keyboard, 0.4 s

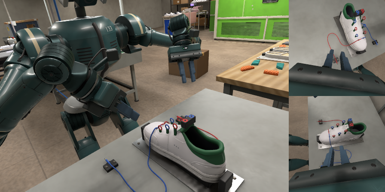R -61 244 401, 55 78 30, 64 -17 -75, 19. L 131 255 624, 5 84 -54, -99 0 -10, 22. Base. Camera 447, -5 44 90, 99 11 0

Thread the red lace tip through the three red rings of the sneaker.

R> d2 f11 w6 L> a20 f60 w24 i5 q14 j2
